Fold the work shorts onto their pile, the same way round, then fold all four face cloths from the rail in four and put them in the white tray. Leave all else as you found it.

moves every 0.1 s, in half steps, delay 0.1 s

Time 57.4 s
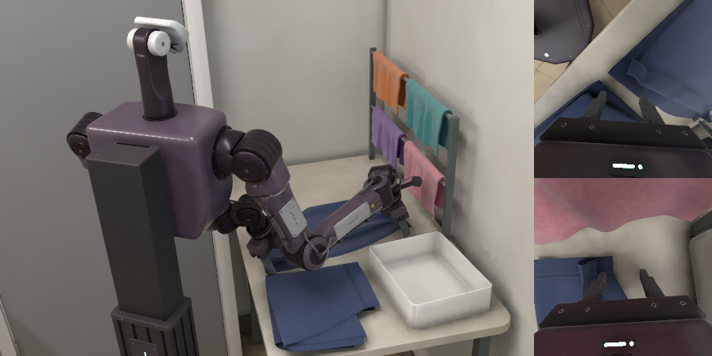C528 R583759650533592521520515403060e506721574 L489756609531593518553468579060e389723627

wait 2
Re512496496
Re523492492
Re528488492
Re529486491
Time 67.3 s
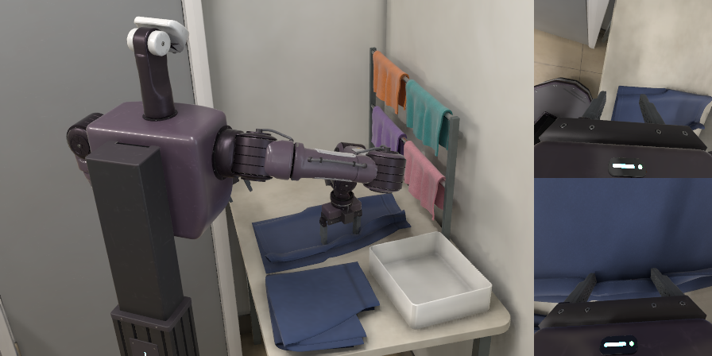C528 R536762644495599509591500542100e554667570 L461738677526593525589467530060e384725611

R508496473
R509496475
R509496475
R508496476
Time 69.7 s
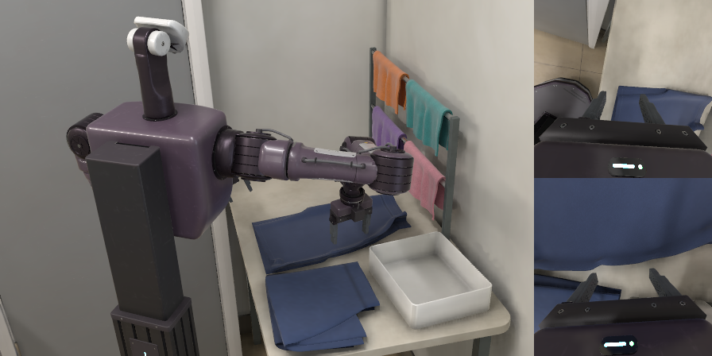C528 R540748628497599510592499540088e554657552 L461738677526593525589467530060e385725611

R469472505498512492494
R464474510499514494500
R461476512499514494494
R459482512498514492500
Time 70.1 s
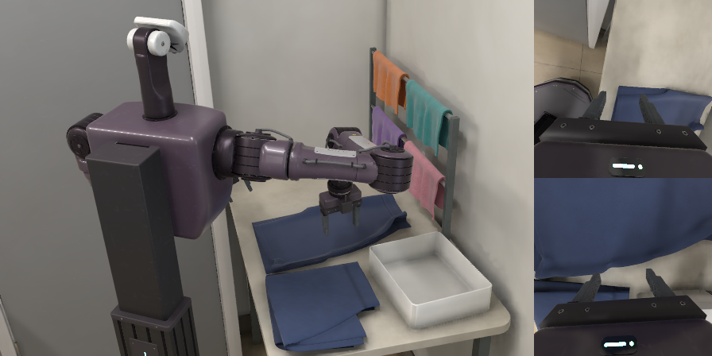C528 R533743630503600508595494530076e554658557 L461738677526593525589467530060e385725611

R459486512499512494494e504504546
R463490511498510496500e503500544
R469492510498508496494e503498539
R480496504
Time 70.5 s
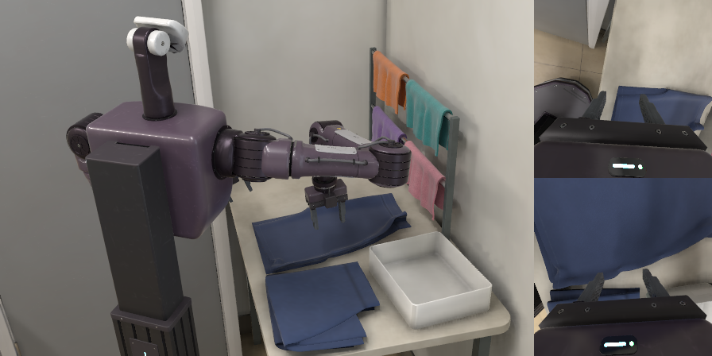C528 R525741632508599507597491522064e555659566 L461738677526593525589467530060e384725611

R491498500499500498496
R496498497500500500500
R499498498
hold
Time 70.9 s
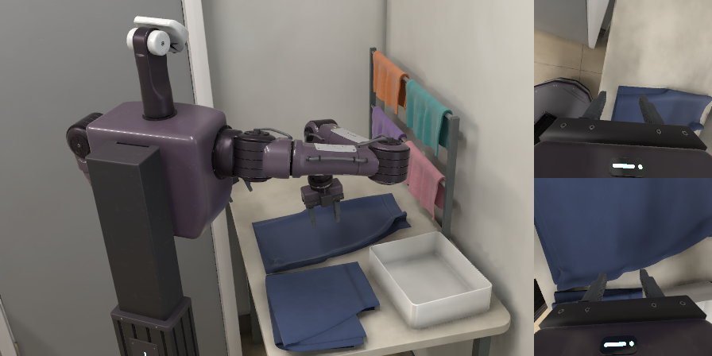C528 R524740632508599507597491522060e555659567 L461738677526593525589467530060e384725611

R498498501
R496498502 L496498500 B500501498
R497498504500498500500 L494498501 B500501496
R496498505 L493500499500498500500 B500502495
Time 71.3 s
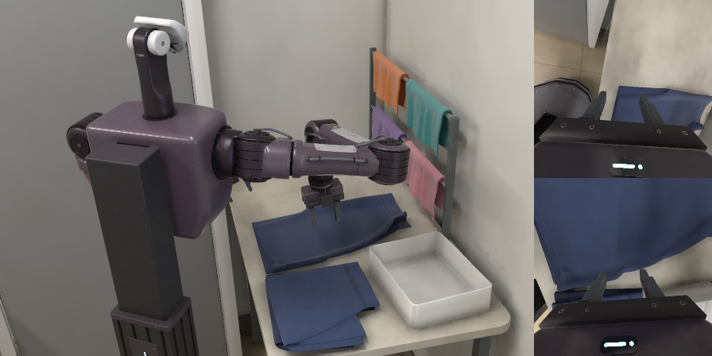C528 R524740632508599506597491522060e555659567 L461738677526593525590467529060e384725611

R497498506500498500500 L493500499500496500500 B500503494
R497498508500496500500 L492498502 B500503493
R496498509 L492498502500498500500 B500503492
R496498509502496499500 L491498500500496500500 B500504490
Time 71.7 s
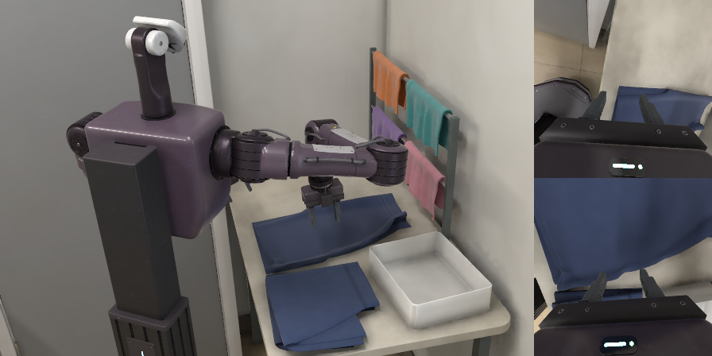C528 R524740633508599506597491522060e553659566 L460738677526593525590467530060e383725612

R497498511502496499500 L489498501500494500500 B500504489
R496498514500496500500 L488500502 B500505488
R496498514499494498500 L488500504500496500500 B500505487
R497498515499494498500 L488498504500494500500 B500506485
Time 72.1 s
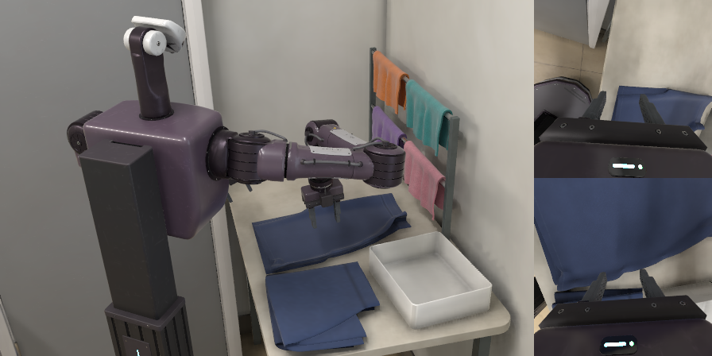C528 R524740632508599507597490522060e551660565 L461738677526593525590467529060e382725615

R495498516500494500500 L486498503500494500500 B500506485
R496498518500494500500 L486500503502494499500 B500507484
R496498518500494500500 L486500503502492499500 B500507483
R494498519500492500500 L486498503499492498500 B500507481
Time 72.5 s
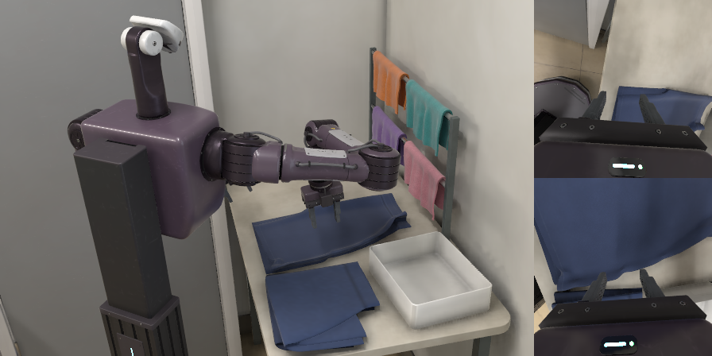C528 R524740632508599506597491522060e548661563 L461738677526593526589467530060e379726619

R495498521502492499500 L484498504500492500500 B500507480
R496498522502492499500 L483498502500492500500 B500508480
R496498522500492500500 L481500503500492500500 B500508480
R494498523500492500500 L480500506500492500500 B500509479
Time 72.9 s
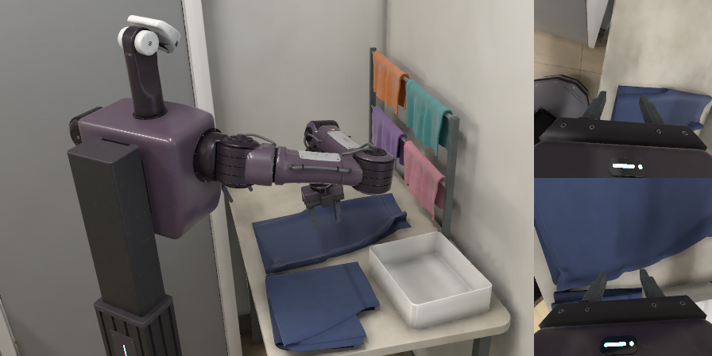C528 R524740632508599507597491522060e544661561 L461738677526593525589467530060e376726622

R494500523500492500500 L480498506500492500500 B500509478
R494498523500492500500 L482498505500492500500 B500509477
R495498525500490500500 L482500505500490500500 B500509477
R495498525500490500500 L482500505500490500500 B500509477
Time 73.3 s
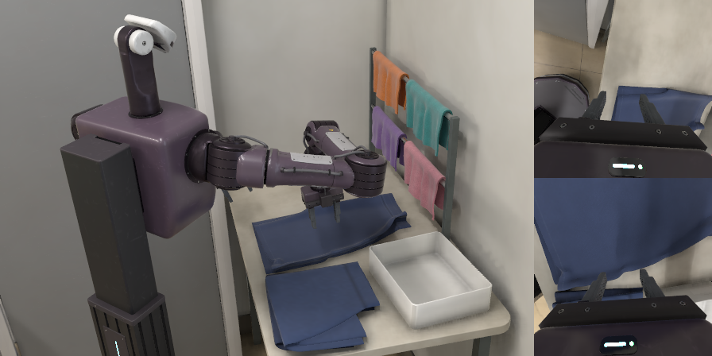C528 R524740632508599506597491522060e539662559 L461738677526593525590467530060e373726628

R493498526500490500500e500498530 L480498506500492500500 B500509476
R493498526502492499500e501492527 L479498507500490500500 B500509476
R496498527502492499500e500500525 L480500504500490500500 B500510476
R495498525500490500500e499504528 L480500504500492500500 B500510476
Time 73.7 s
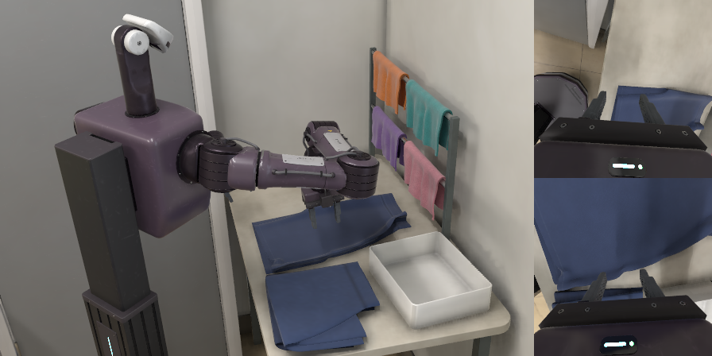C528 R524740632508599507597491521060e535662557 L461738677526593525590467529060e371726633

R493498526499490498500 L480498506500490500500 B500510476
R494498528499490498500 L480498506500490500500 B500510475
R496498527500490500500 L480500506500490500500 B500509475
R493498526500492500500 L480500506500492500500 B500509476
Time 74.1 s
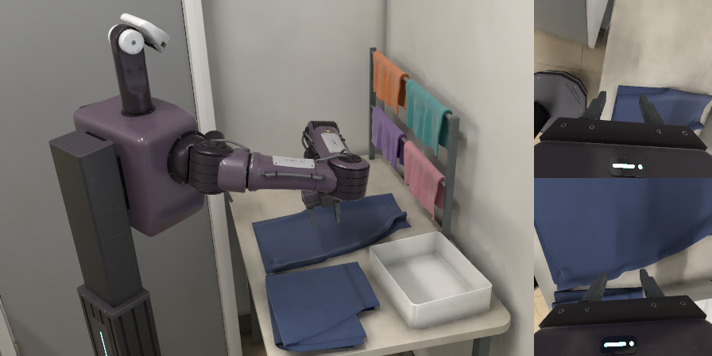C528 R524740632508599506597491522060e529662556 L461738677526593525590467529060e369726640

R495498525502492499500 L482498505500492500500 B500509477
R495498525502490499500 L480498506500490500500 B500509477
R495498525500490500500 L480500506500490500500 B500509477
R495498525500492500500 L482500505500492500500 B500509477
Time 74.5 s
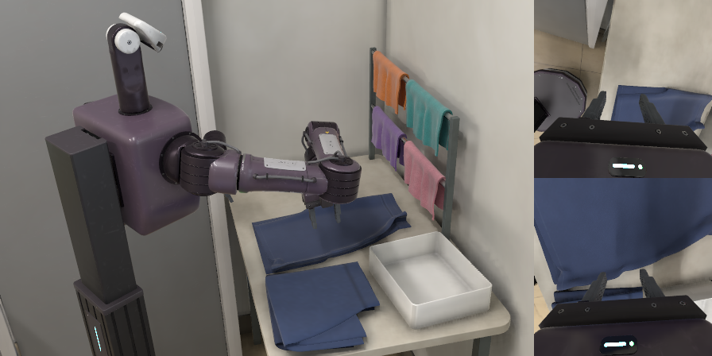C528 R524740631508599507597490521060e524662555 L461738677526593525590467529060e367725646

R494498523500492500500 L482498505500492500500 B500509478
R496498522500492500500 L482498505500492500500 B500509479
R496498522500492500500 L482500505500492500500 B500508480
R496498522500492500500 L484500504500492500500 B500508480
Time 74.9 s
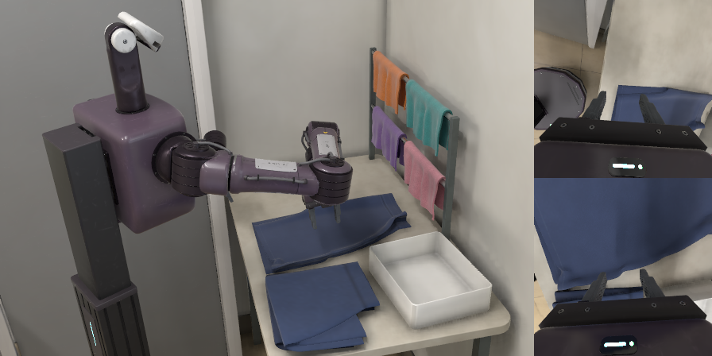C528 R524740631508599506597491521060e520662555 L461738677526593525590467529060e366725652

R495498521500492500500 L487498505500492500500 B500508481
R496500518502494499500 L485498506500492500500 B500507482
R496500518502494499500 L484500504500494500500 B500506483
R498498517500494500500 L486500503500494500500 B500506483
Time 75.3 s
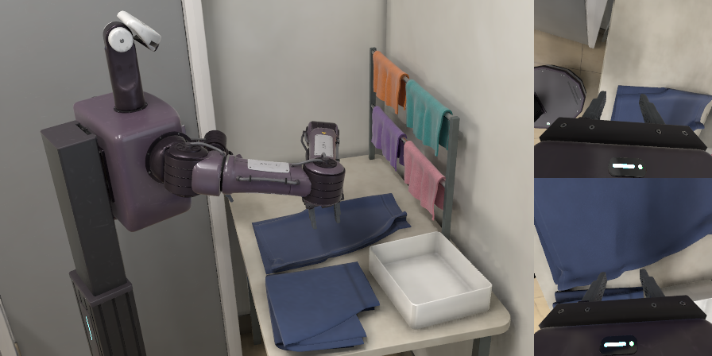C528 R524741631508599507597491521060e516663555 L461738677526593525590467529060e365724657

R498498517500494500500 L488498502500494500500 B500506484
R495498516499494498500 L488498504500494500500 B500506486
R496498514499494498500 L488500504 B500506487
R498498513500496500500 L490500503500496500500 B500505488
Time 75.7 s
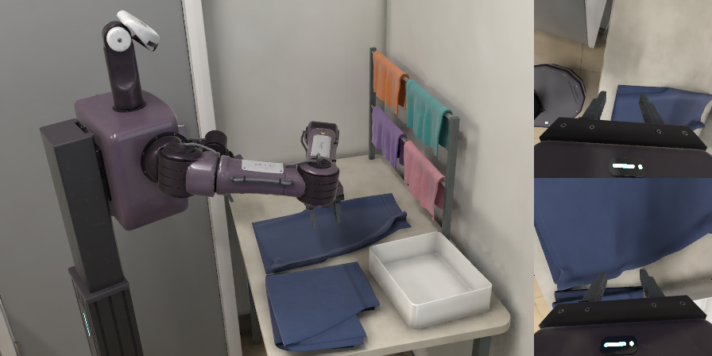C528 R524740631509599506597490521060e513662555 L461738677526593524590467528060e364724661

R497500511500496500500 L491500500500494500500 B500504489
R496498509 L491498500 B500503491
R497498508500498500500 L492498502502498499500 B500503492
R499498507500496500500 L494500501 B500503493
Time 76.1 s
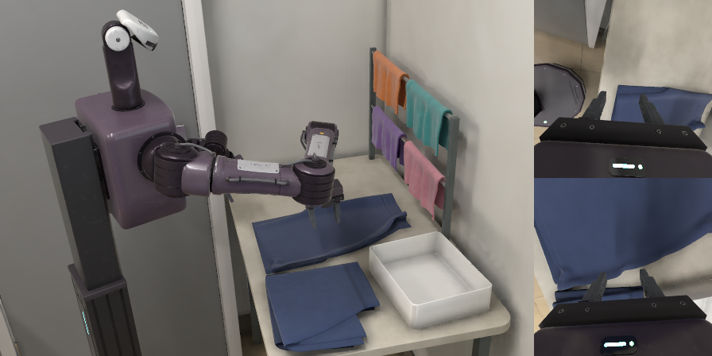C528 R524740631508599506598491520060e511662555 L461738677527593525590467528060e364723664

R498500505 L494500501500498500500 B500503494
R496498505 B500502496
R496498502 L497498499500498500500 B500501497
hold
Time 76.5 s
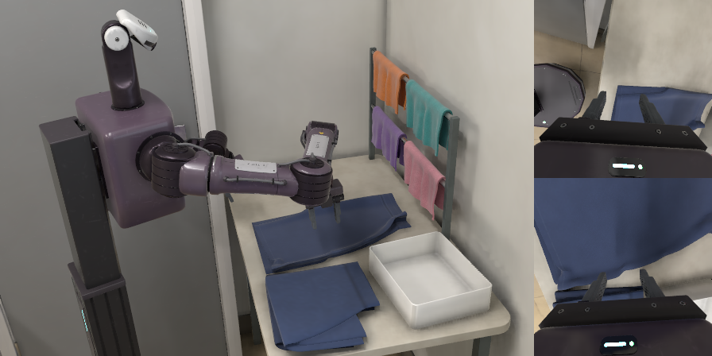C528 R524740631508599506597491520060e510662556 L461738677527593525590467528060e364723666

L497500499
R498500501502498499500 L496500500 B500500499
R497498504 B500501497
R497498504500498500500 L496498500499498498500 B500502495
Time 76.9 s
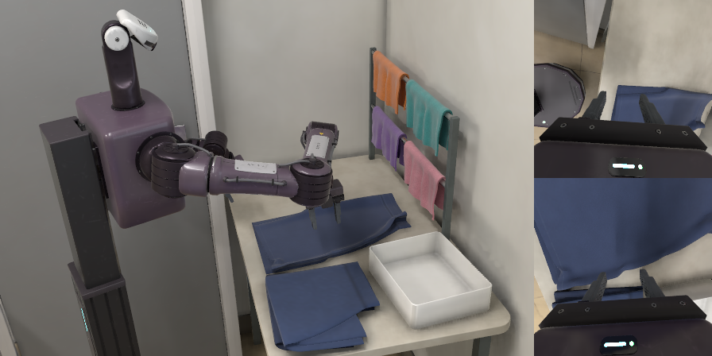C528 R524740631509599507597490520060e509663555 L462738677527593525590467528060e364723666

R497498506 L494498501 B500503494
R497498508500498500500 L492500502500496500500 B500503493
R498498510500496500500 L492500502 B500503492
R497500511500496500500 L492498502500496500500 B500504491
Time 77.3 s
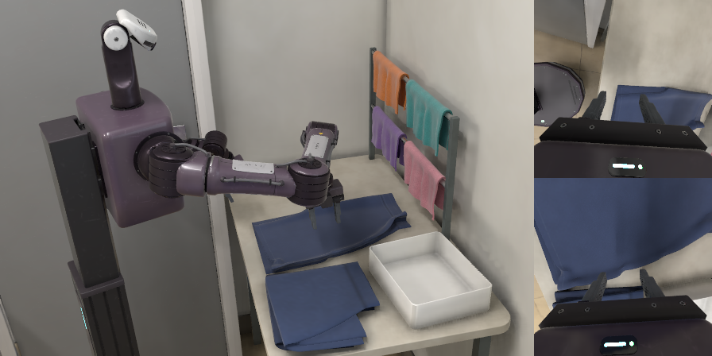C528 R524740631508599506597490520060e508662555 L461738677527593525590467528060e364723668

R497500511500496500500 L490498503500496500500 B500504489
R496498514500494500500 L488500504500496500500 B500505488
R496498514500494500500 L488500502500494500500 B500505487
R497498515500496500500 L488498502500494500500 B500506486
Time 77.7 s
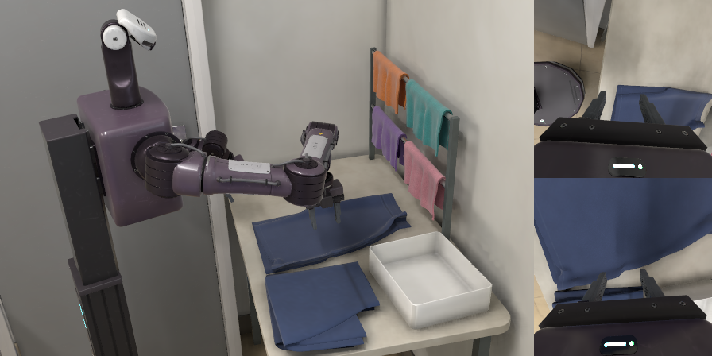C528 R524740631508599506597491521060e505662556 L461738677527593525590467528060e364722672

R498498517500494500500 L488498502500494500500 B500506485
R498498517500494500500 L488500504500494500500 B500506484
R498498517502494499500 L487500505500494500500 B500506484
R496498518502494499500 L486498503500494500500 B500507483
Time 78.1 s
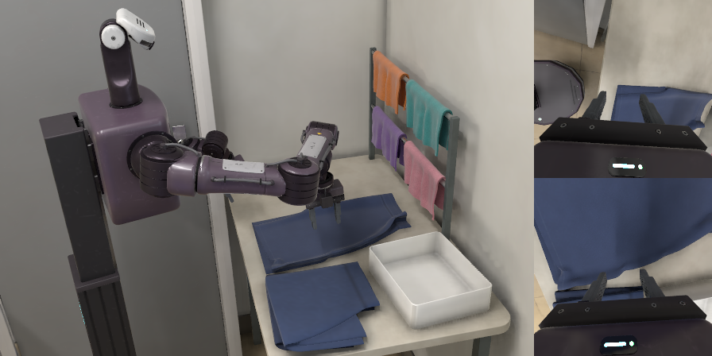C528 R524740631508599507598491520060e502662556 L462738677527593524590467528060e364721677

R495498516500494500500 L486498503500492500500 B500507483
R496498518499494498500 L487500505500492500500 B499507483
R497498520499492498500 L487500505500494500500 B499506483
R496498518500492500500 L486498503500494500500 B500507483
